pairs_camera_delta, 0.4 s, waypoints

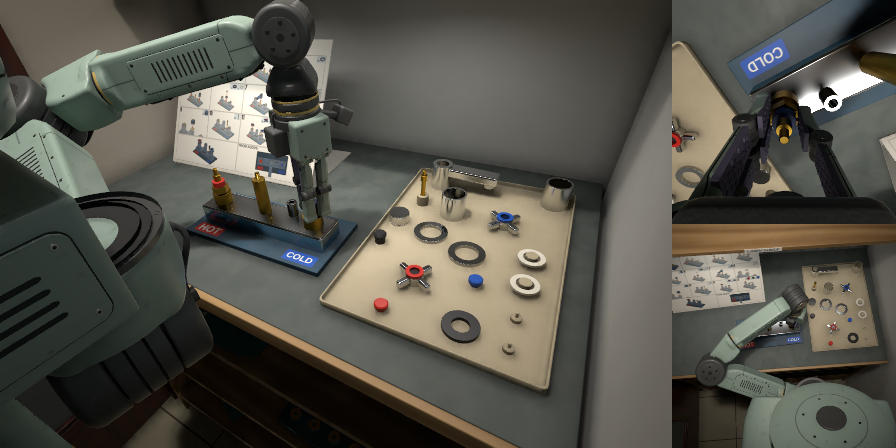R -40 -33 588, 8 80 59, -54 -46 70, 25. Base. Camera 403, -9 -80 -59

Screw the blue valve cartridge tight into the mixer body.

position x=+0 y=+0 z=+0 rotation rx=+4.3 ry=+39.7 rz=+29.2 grip=-8
